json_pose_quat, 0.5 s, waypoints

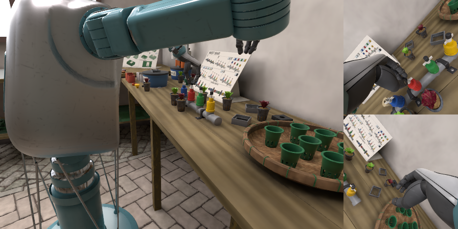R 520 -299 1052, 0 0 -100, 100 0 0, 26, tips 15 26 125, 23 67 125, 7 67 125. L 562 -2 895, 0 0 -100, -93 36 0, 2, tips 15 -37 124, 25 -54 125, 6 -53 125. Base. Camera -82 -720 1078, 56 76 -34, 81 -59 1
{"right": {"position": [0.520, -0.299, 1.052], "rotation": [0.002, 0.707, 0.707, 0.000], "gripper": 0.026, "thumb": [0.015, 0.026, 0.125], "index": [0.023, 0.067, 0.125], "middle": [0.007, 0.067, 0.125]}, "left": {"position": [0.562, -0.002, 0.895], "rotation": [0.000, -0.565, 0.825, 0.000], "gripper": 0.002, "thumb": [0.015, -0.037, 0.124], "index": [0.025, -0.054, 0.125], "middle": [0.006, -0.053, 0.125]}, "base": [0.000, 0.000, 0.000]}

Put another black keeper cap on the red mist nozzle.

{"left": {"position": [0.562, -0.002, 0.892], "rotation": [0.001, -0.510, 0.860, 0.000], "gripper": 0.000, "thumb": [0.016, -0.048, 0.120], "index": [0.022, -0.045, 0.122], "middle": [0.006, -0.049, 0.123]}}
